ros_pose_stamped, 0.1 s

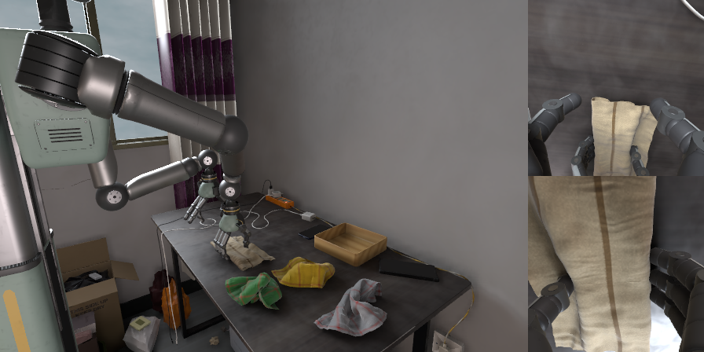R 468 48 748, 0 0 -100, -99 -16 0, 73, tips 0 -51 145, 23 39 146, 0 40 146, -23 41 147. L 443 216 830, -1 0 -100, 99 15 -1, 69, tips 0 44 145, 23 -102 129, 0 -43 147, -23 -103 129. Base. Camera 146 -873 1255, 43 87 -23, 89 -45 -4
right_pose: {position: {x: 0.4677, y: 0.0475, z: 0.7475}, orientation: {x: -0.760, y: 0.650, z: 0.001, w: 0.000}}
right_gripper: {position: 0.0733}
right_thumb: {thumb_x: 0.0000, thumb_y: -0.0507, thumb_z: 0.1447}
right_index: {index_x: 0.0230, index_y: 0.0394, index_z: 0.1464}
right_middle: {middle_x: 0.0000, middle_y: 0.0403, middle_z: 0.1464}
right_ring: {ring_x: -0.0230, ring_y: 0.0413, ring_z: 0.1465}
left_pose: {position: {x: 0.4430, y: 0.2156, z: 0.8302}, orientation: {x: -0.654, y: -0.757, z: 0.003, w: 0.002}}
left_gripper: {position: 0.0692}
left_thumb: {thumb_x: 0.0000, thumb_y: 0.0441, thumb_z: 0.1450}
left_index: {index_x: 0.0230, index_y: -0.1024, index_z: 0.1292}
left_middle: {middle_x: 0.0000, middle_y: -0.0428, middle_z: 0.1465}
left_ring: {ring_x: -0.0230, ring_y: -0.1025, ring_z: 0.1291}
base: {forward: 0.0000, left: 0.0000, turn_left: 0.000}

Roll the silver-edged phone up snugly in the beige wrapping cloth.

right_pose: {position: {x: 0.4674, y: 0.0474, z: 0.7486}, orientation: {x: -0.760, y: 0.650, z: -0.001, w: 0.001}}
right_gripper: {position: 0.0581}
right_thumb: {thumb_x: 0.0000, thumb_y: -0.0349, thumb_z: 0.1446}
right_index: {index_x: 0.0230, index_y: 0.0312, index_z: 0.1458}
right_middle: {middle_x: 0.0000, middle_y: 0.0348, middle_z: 0.1459}
right_ring: {ring_x: -0.0230, ring_y: 0.0341, ring_z: 0.1465}
left_pose: {position: {x: 0.4430, y: 0.2154, z: 0.8301}, orientation: {x: -0.654, y: -0.757, z: 0.003, w: 0.002}}
left_gripper: {position: 0.0694}
left_thumb: {thumb_x: 0.0000, thumb_y: 0.0445, thumb_z: 0.1450}
left_index: {index_x: 0.0230, index_y: -0.1024, index_z: 0.1293}
left_middle: {middle_x: 0.0000, middle_y: -0.0432, middle_z: 0.1465}
left_ring: {ring_x: -0.0230, ring_y: -0.1028, ring_z: 0.1289}
base: {forward: -0.0002, left: 0.0000, turn_left: 0.000}
